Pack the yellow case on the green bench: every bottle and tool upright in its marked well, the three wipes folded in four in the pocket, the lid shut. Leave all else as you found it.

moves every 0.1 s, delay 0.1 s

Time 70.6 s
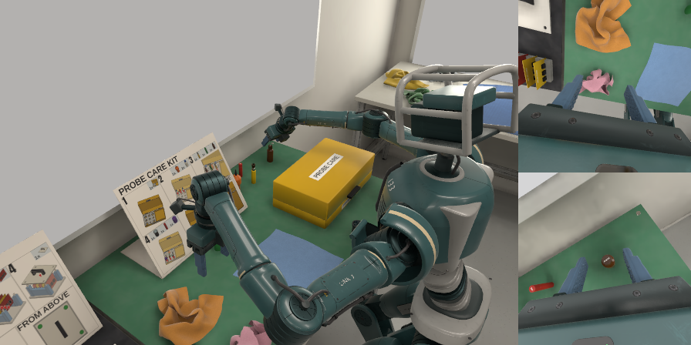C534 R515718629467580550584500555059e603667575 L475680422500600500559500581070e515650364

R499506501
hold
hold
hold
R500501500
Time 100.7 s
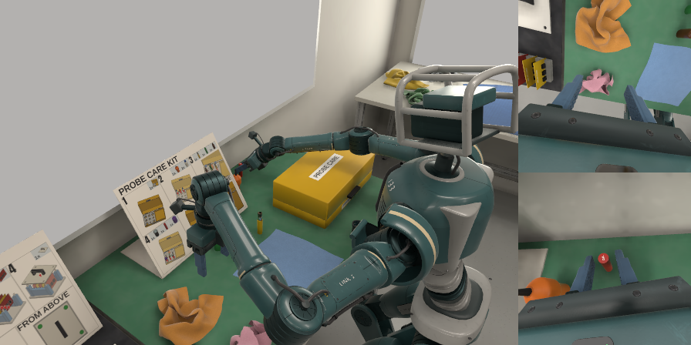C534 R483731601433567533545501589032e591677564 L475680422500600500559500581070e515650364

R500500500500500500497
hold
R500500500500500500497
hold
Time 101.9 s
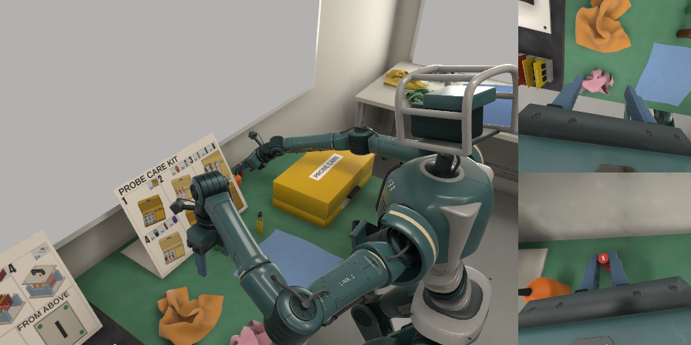C534 R483731601433567533545501589014e591677564 L475680422500600500559500581070e515650364

R500500500500500500497
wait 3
R501498499
R501494499
R502489499
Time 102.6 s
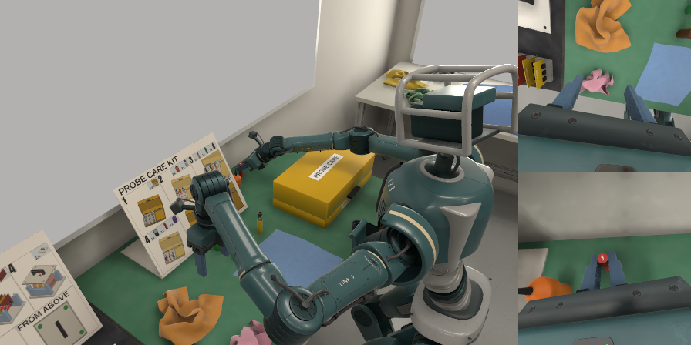C534 R483730601433567533545501589014e591677565 L475680422500600500559500581070e515650364

R503484497
R505479497
R505475497
R505472497
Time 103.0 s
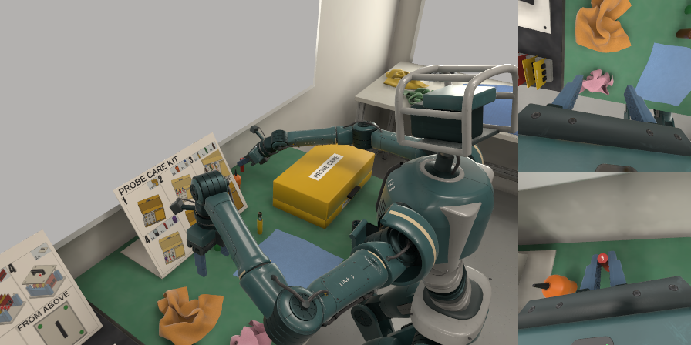C534 R485721599433567533545501589014e595672569 L475680422500600500559500581070e515650364

R506471495
R506471496
R506471495
R507473491500500499500e506491505
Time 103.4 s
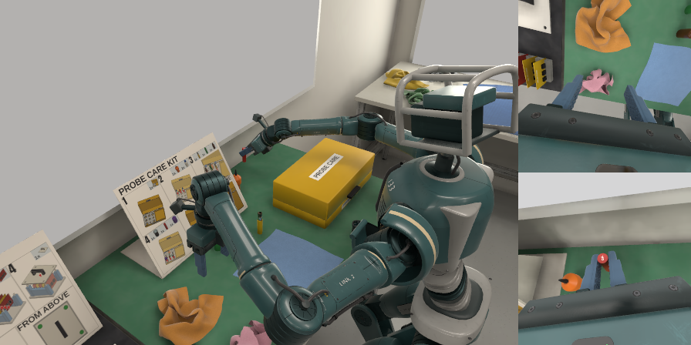C534 R487708597433567533545501589014e599666572 L475680422500600500559500581070e515650364

R507475487e508491505
R509480479
R510485471500501500500
R510490467
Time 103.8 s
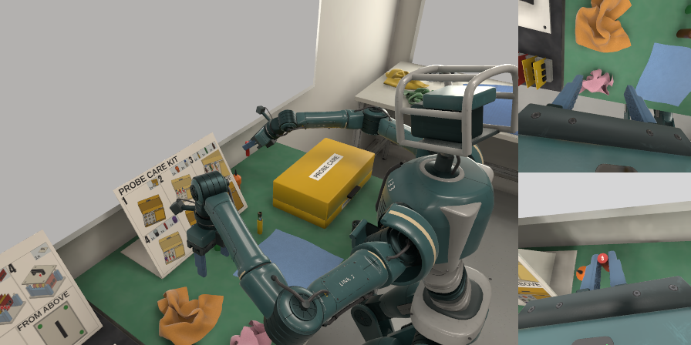C534 R491698588434567533545501589014e602662575 L475680422500600500559500581070e515650364

R509497464500501500500
R509500463
R509501462500501500500
R510501463
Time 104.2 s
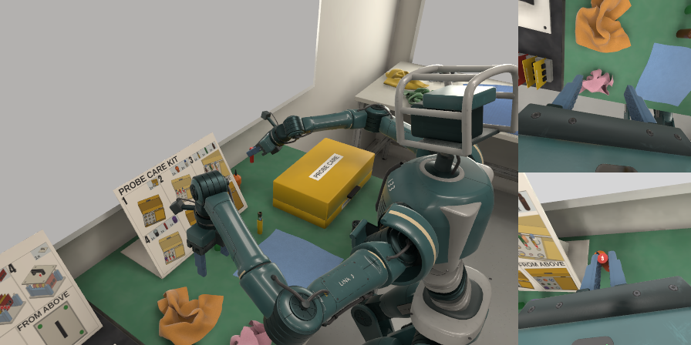C534 R495697572434566535547501588014e603661575 L475680422500600500559500581070e515650364

R509502463500501499500
R508501463500501499500
R508501462500501500500
R507501462500501500500
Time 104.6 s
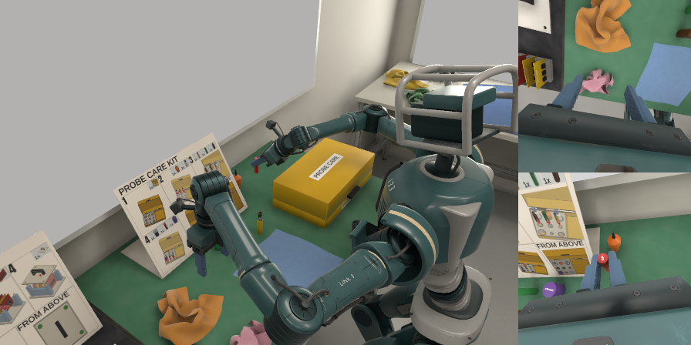C534 R498697555435567536548500588014e599660573 L475680422500600500559500581070e515650364

R504501464500501500500
R502501478500501500500
R501501493
hold
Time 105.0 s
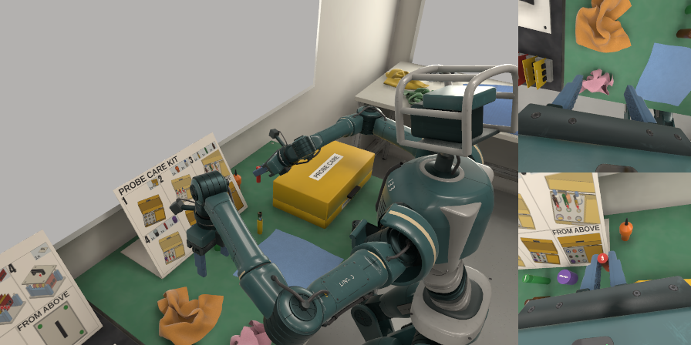C534 R499697545435567537550500587014e595660570 L475680421500600500559500581070e515650364

hold
R499501484
R498501467
R497502460500501500500
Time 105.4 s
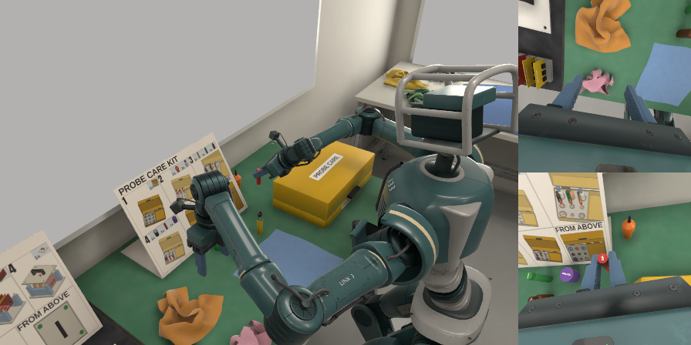C534 R499698538435567536549500587014e591660567 L475680422500600500559500581070e515650364

R495502462
R494502463500501500500
R493502463500501500500
R493503462
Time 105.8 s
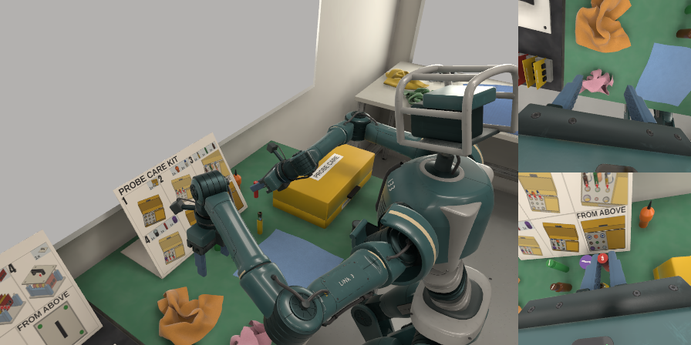C534 R496699521436567538551500586014e581660557 L475680422500600500559500581070e515650364

R493504462500501500500
R494510466
R495516470500501501500e486512475 Le500500500
R496520479
